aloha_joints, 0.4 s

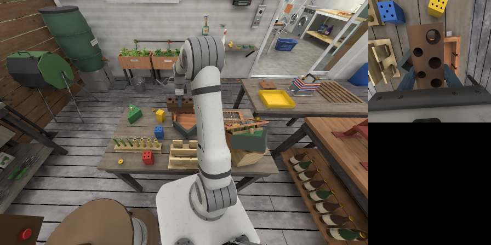R joints 4 32 94 0 54 -76, 626 -39 242, 0 0 -100, 95 -32 0, 58. Torso joints 562. Base. Head -17 50. Camera -2 127 789, 62 -19 -76, -29 -96 0
[0.070, 0.561, 1.632, 0.006, 0.950, -1.323, 0.53, 0.562, 0.000, 0.000, 0.000, -0.299, 0.868]

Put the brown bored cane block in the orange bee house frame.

[0.141, 0.587, 1.653, 0.003, 0.904, -1.392, 0.44, 0.562, 0.000, 0.000, 0.000, -0.299, 0.867]
